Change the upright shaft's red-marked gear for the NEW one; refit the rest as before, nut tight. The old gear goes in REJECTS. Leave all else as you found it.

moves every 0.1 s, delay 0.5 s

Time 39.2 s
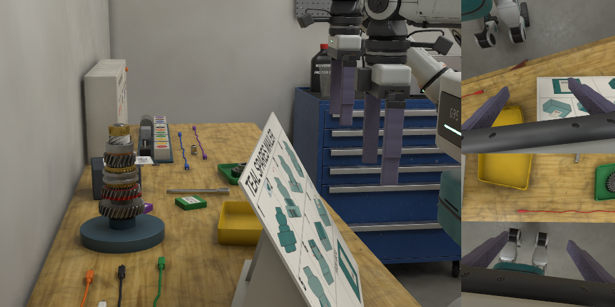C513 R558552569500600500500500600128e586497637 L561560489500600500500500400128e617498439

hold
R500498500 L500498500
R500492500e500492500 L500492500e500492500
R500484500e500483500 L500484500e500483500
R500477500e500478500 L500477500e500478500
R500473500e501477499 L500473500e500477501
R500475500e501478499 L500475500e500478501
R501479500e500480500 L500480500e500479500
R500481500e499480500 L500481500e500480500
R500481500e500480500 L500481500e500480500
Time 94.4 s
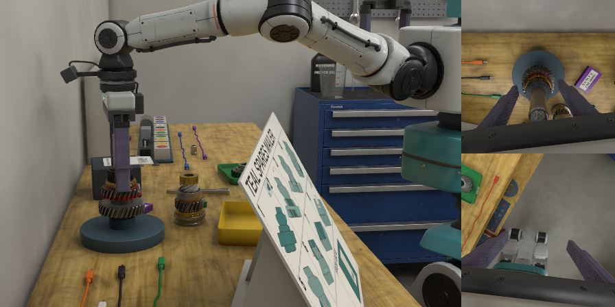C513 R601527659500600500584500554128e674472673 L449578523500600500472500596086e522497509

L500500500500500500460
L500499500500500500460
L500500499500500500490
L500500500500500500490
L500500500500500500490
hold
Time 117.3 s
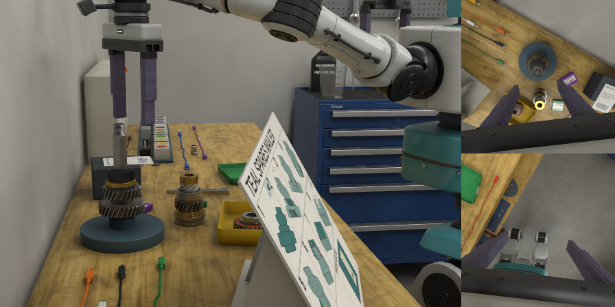C513 R601527659500600500584500554128e674472673 L459550531499600500434500575082e527497502

L523523517500506500500
L514514511
L506506505501501499500
hold
hold
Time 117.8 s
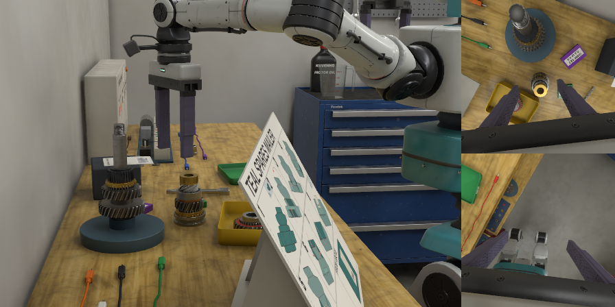C513 R601527659500600500584500554128e674472673 L476568544499600500445500584082e534497496

hold
hold
hold
L498500500
hold
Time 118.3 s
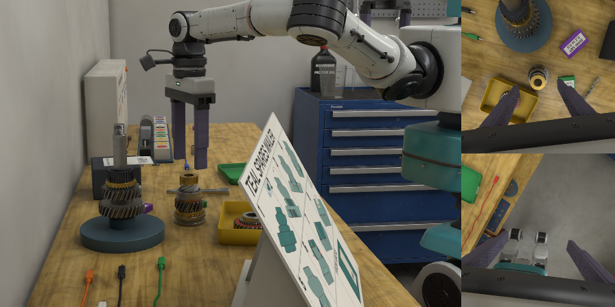C513 R601527659500600500584500554128e674472673 L480572547500600500448500585082e534497495

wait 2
L500514499
L500529498
L500538499499501500500
L500542500
L500543500500500501500
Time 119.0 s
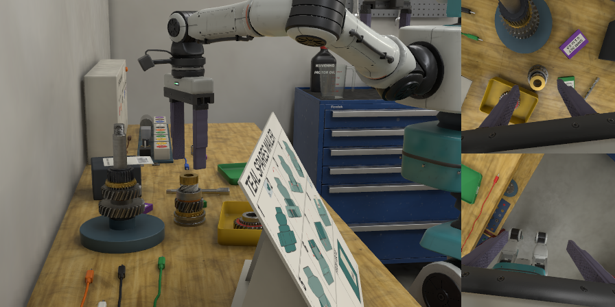C513 R601527659500600500584500554128e674472673 L479572547500600500448500585082e534497495

L500541500
L500531500
L500519500500500500500
L500510499
L500505500e499505499
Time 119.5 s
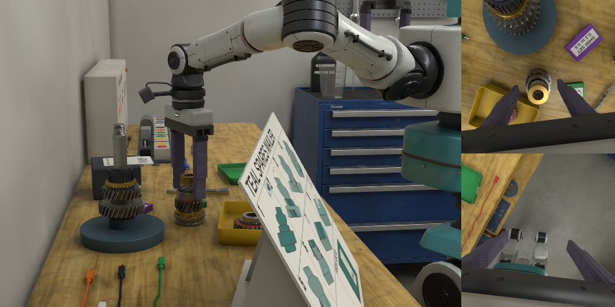C513 R601527659500600500584500554128e674472673 L479592547500600500449500586082e530501497

L500502500
hold
hold
L500500500500500500460
L500500500500500500460
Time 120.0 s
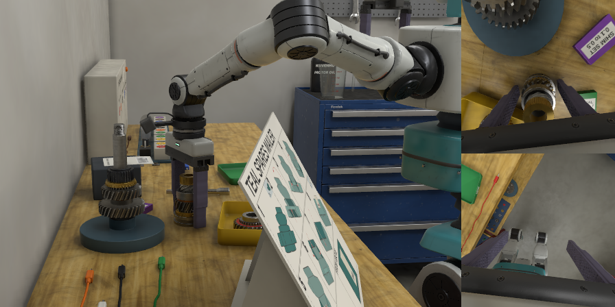C513 R601527659500600500584500554128e674472673 L479602547500600500448500586082e528503498

L500500500500500500460
hold
L500500500500500500460
L500500500500500500490
L500500500500500500490
L500500500500500500490
hold
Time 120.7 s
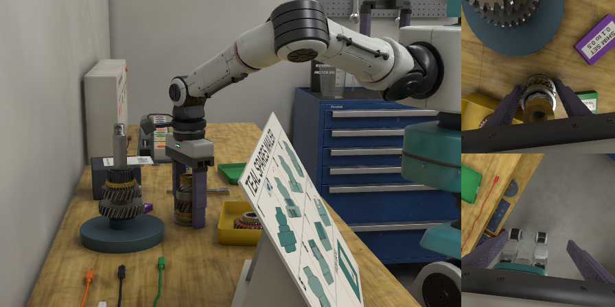C513 R601527659500600500584500554128e674472673 L479602547500600500448500586065e528504498

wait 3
L500492500
L500482500
L498469499500498500500
L496458497500495500500
L491453493500489500500
L487451490500484500500
L486451489500482500500
L485450489500482501500e502495501
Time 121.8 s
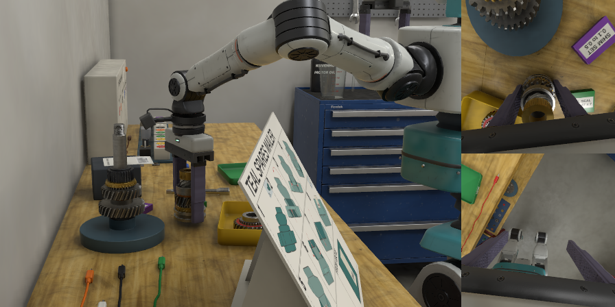C513 R601527659500600500584500554128e674472673 L479596546500600500448500585065e529502497

L485450489500482501500
L485452489500482500500
L483456487500482500500
L479460485500482501500
L475466482500482501500
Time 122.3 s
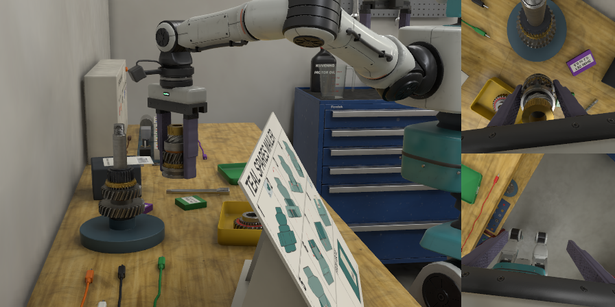C513 R601527659500600500584500554128e674472673 L472571541500600500426500567065e533497497

L473471480500482500500
L473478480500484500500
L475484481499486501500
L480489485499490502500
L486492489500493502500
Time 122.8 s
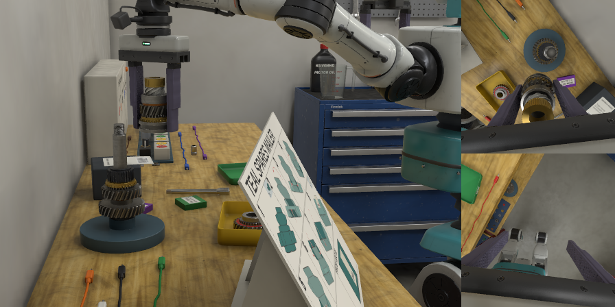C513 R601527659500600500584500554128e674472673 L462549533500600500407500538065e529494502

L493495494500496501500
L498496498
hold
hold
hold
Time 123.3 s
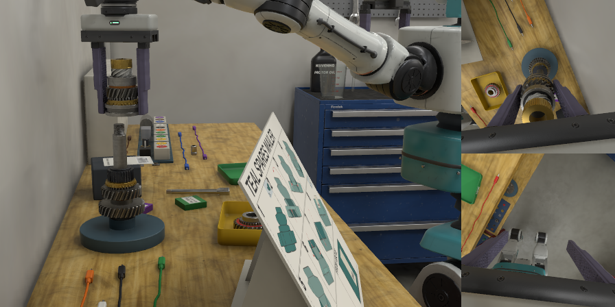C513 R601527659500600500584500554128e674472673 L450542524500600500401500515065e522493512

hold
hold
L502496500
hold
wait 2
L501505501
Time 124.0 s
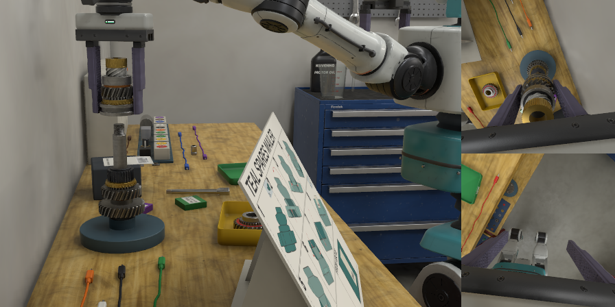C513 R601527659500600500584500554128e674472673 L449542524500600500401500514065e521493513

L501515501
L501522501
L501523500
L501524500
L502524501
L502524501
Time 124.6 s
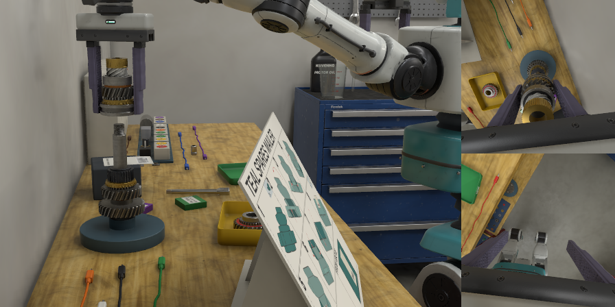C513 R601527659500600500584500554128e674472673 L449544524500600500401500514065e522494511

L501524500
L501524500
L501523500
L501518500
L501518500
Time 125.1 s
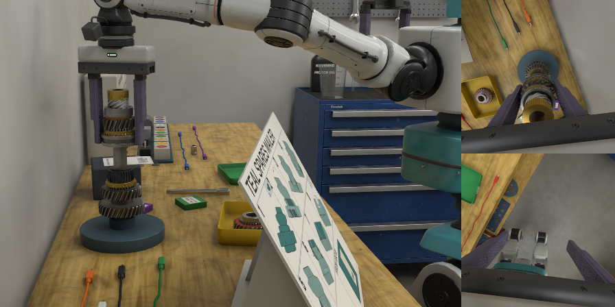C513 R601527659500600500584500554128e674472673 L449559524500600500401500514065e522500506

L501519500
hold
hold
hold
L501502501500501500513
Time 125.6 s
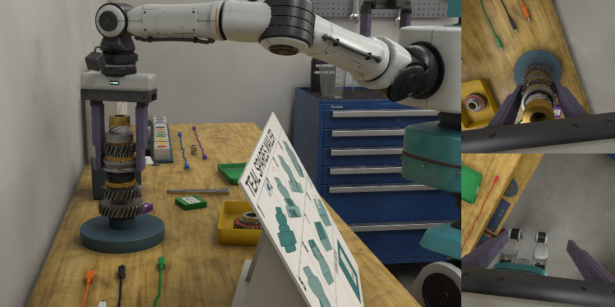C513 R602527659500600500584500554128e674472673 L449569524498600500401498514065e523502504

hold
L501502501500500499500
hold
L500499500500499500500
L500489500500493500500e501500499
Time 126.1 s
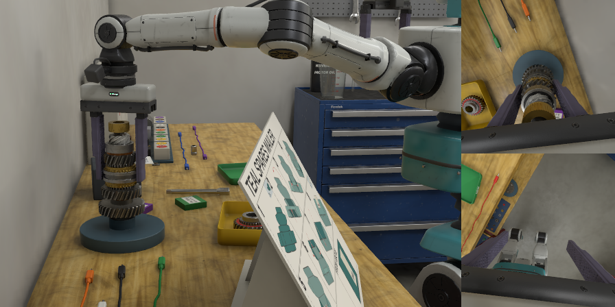C513 R601527659500600500584500554128e674472673 L449573523499600500401500514065e523503504

L501478500500487500500
L500472500500484500500
L500470500499482500500
L500471500500482500500
L500471500500483500500
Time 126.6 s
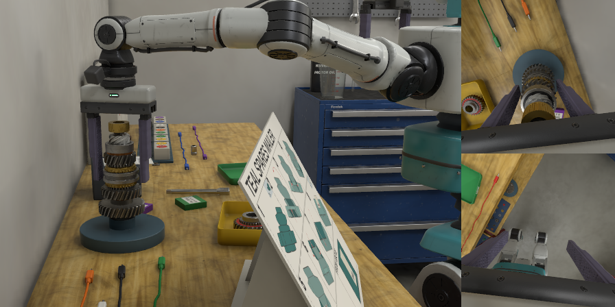C513 R601527659500600500584500554128e674472673 L450573524500600500401500512078e522503504

L500475500500484500500
L500480501500486500500
L500487500500492500500
L500494500
L500498500
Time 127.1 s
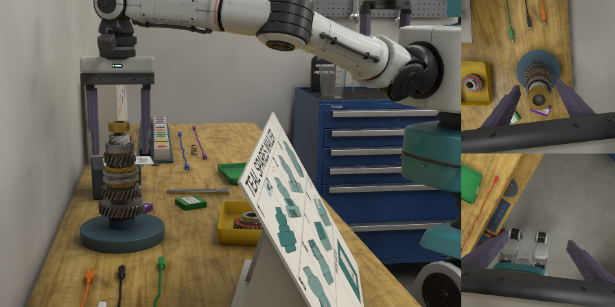C513 R601527659500600500584500554128e674472673 L450558524500600500402500480078e522498507

hold
hold
L500500500500500500460
L500500500500500500460
L500500500500500500460
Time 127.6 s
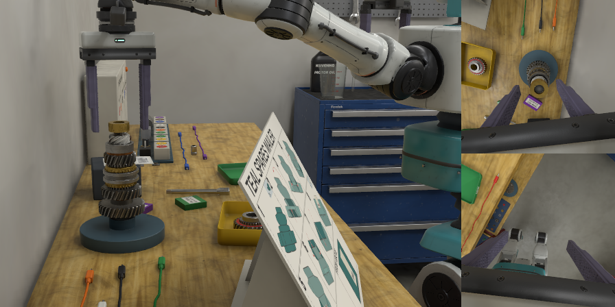C513 R601527659500600500584500554128e674472673 L450550524500600500407500464078e522495509

hold
L500500500500500500460
L501500500500500499460
hold
hold
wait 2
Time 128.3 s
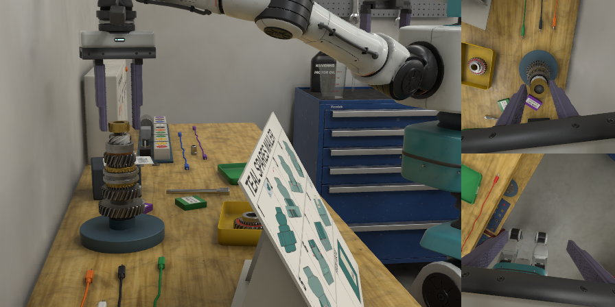C513 R601527659500600500584500554128e674472673 L449550524500600500407499464038e522495509

L502500501500511500500
L502500501500532500500
L502500501500547499500
L502500500500551499500
L502500500500552499500
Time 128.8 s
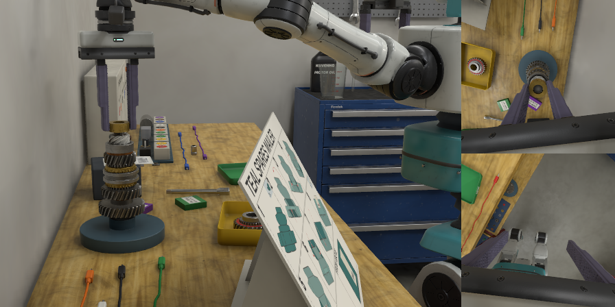C513 R601527659500600500584500554128e674472673 L449550524500600499407500464037e522495509

L502500500500552499500e498508498
L502500501500552499500
L502500501500552499500
L502500501500552499500
L502500501500552499500
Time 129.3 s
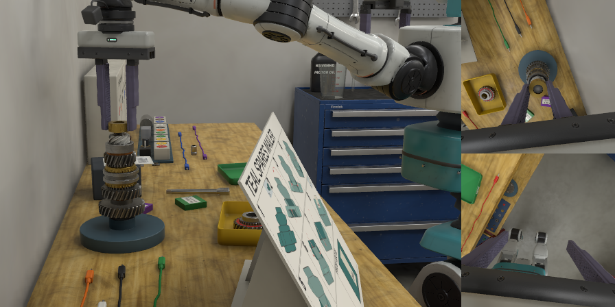C513 R601527659500600500584500554128e674472673 L449550524500600500405500532037e522497509

L502500501499552499500
L501500501499551500500
L501500501499551500500
L501500501499552499500
L501500501500552499500e500498502
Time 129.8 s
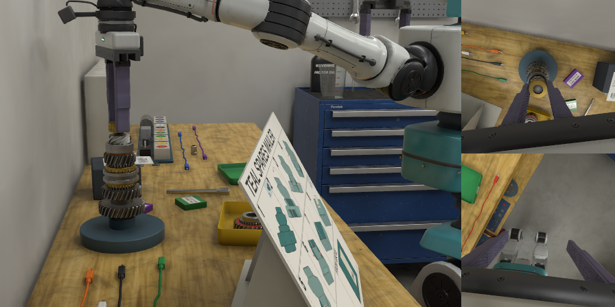C513 R601527659500600500584500554128e674472673 L449550524500600500474500597037e521500508

L501500501500552500500
L502500501500552500500
L502500501500552500500
L502500502500552500500
L502500502500552500500
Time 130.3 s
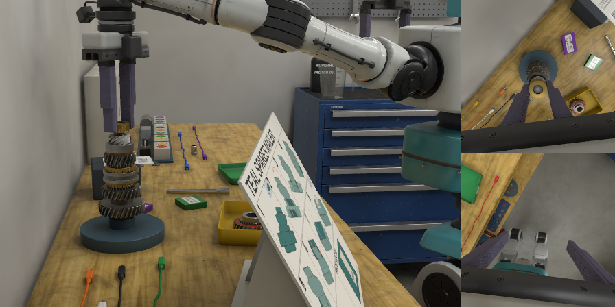C513 R601527659500600500584500554128e674472673 L449550524500600500565500576037e521501508

L502500501500552500500e501496500
L502500501500552500500
L502500501500552500500
L502500501500552500500
L502500501500551499500
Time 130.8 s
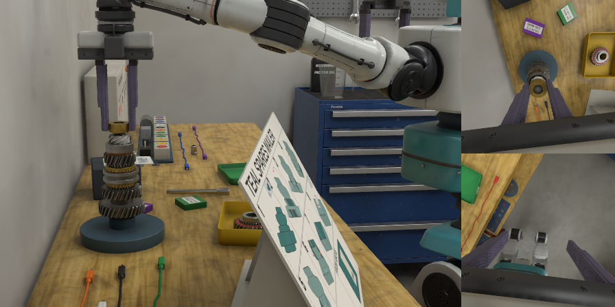C513 R601527659500600500584500554128e674472673 L449550524500600500599500490037e521501508

L502500501500551499500
L502500501500542500510
L502500501499524500508
L502500501499510499500
hold
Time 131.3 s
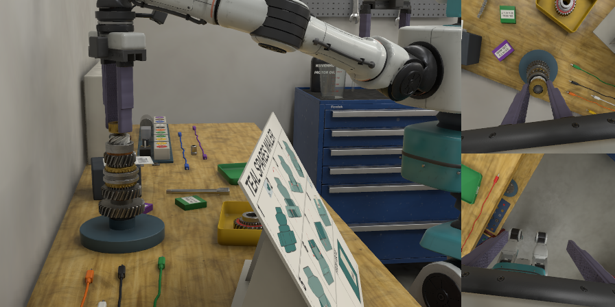C513 R601527659500600500584500554128e674472673 L449550524499600500547500412037e521501508

hold
hold
hold
hold
hold
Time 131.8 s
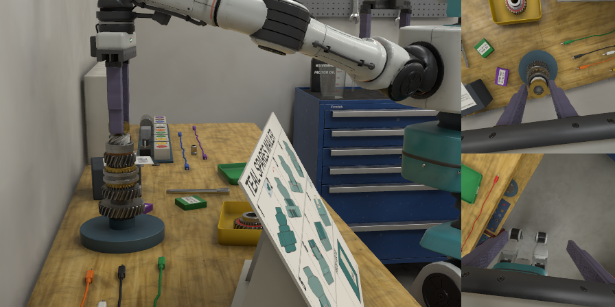C513 R601527659500600500584500554128e674472673 L450550524500600499498499400047e520502508

hold
hold
L500501500
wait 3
L500500500500478500500
L500500500500455500500
L500500500500446501500
L499500499500445501500
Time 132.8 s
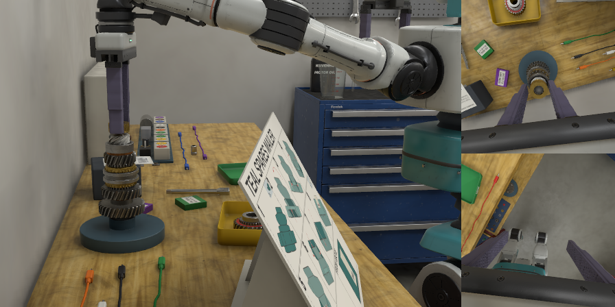C513 R601527659500600500584500554128e674472673 L450550524500600499498499400045e520502508

L499500500501446500500
L500500500501446500500
L500500500500446500500
L500499500500446500500e501499500
L500500500500445500500
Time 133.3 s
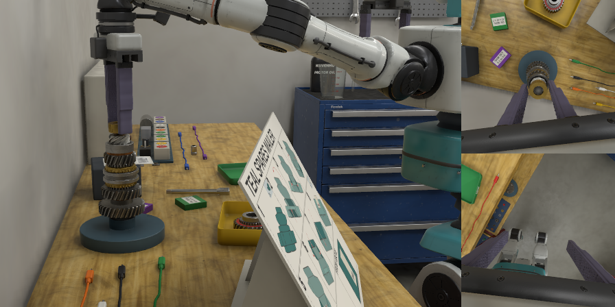C513 R601527659500600500584500554128e674472673 L450550524500600499567500426045e521500508

L500500500500445500500
L500500500500446501500
L500500500500446501500
L500500500500446500500
L500500500500446500500
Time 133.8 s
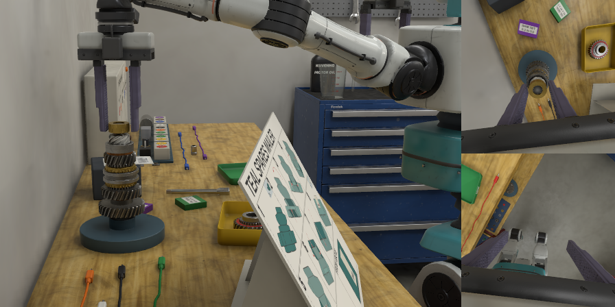C513 R601527659500600500584500554128e674472673 L450550524500600500598500519045e521499508

L500500500500446500500
L500500500500445500500
L500500500500445500500
L500500500500446501500
L500500500500446501500
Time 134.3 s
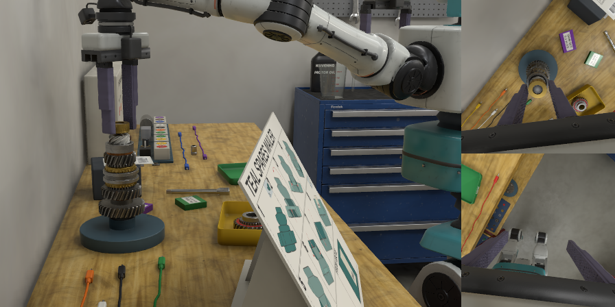C513 R601527659500600500584500554128e674472673 L450550524500600500534500594045e522496509

L500499500500446500500
L500500500500446500500e500495504
L500500500500446500500
L500500500500445500500
L500500500500445500500
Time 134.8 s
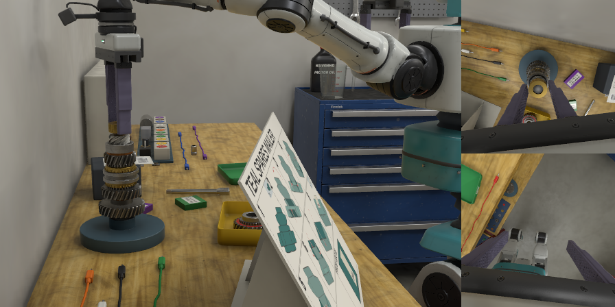C513 R601527659500600500584500554128e674472673 L450550524500600500437500578045e523492510

L500500500500446500500
L500500500500446500500
L500500500500446500500
L500500500500450500500
L500500500500469500500
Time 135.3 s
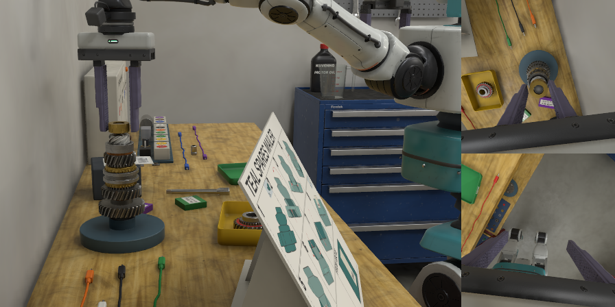C513 R601527659500600500584500554128e674472673 L449550524500600500401500485045e524488513

L500500500500489501500
hold
L500500500500500500460
L500500500500500499460
L500500501500500500460
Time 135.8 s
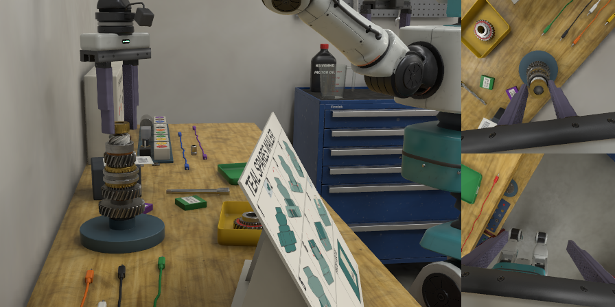C513 R601527659500600500584500554128e674472673 L449550524500600499448500414045e524484517

hold
hold
L501500501501501499490
L501500501501504499490
L501500501500523500490e499506494
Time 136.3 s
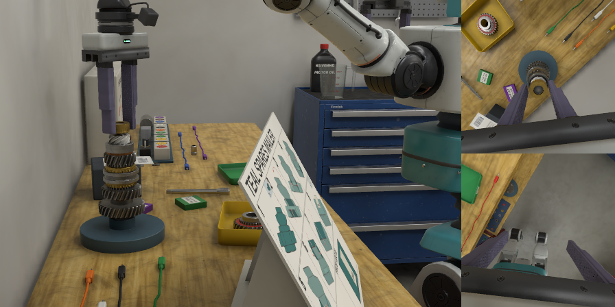C513 R601527659500600500584500554128e674472673 L449550524500600499450500413045e524484517

L501500501500544500500
L501500501500553499500
L501500501500555499500
L501500501500555500500
L501500501501555500500
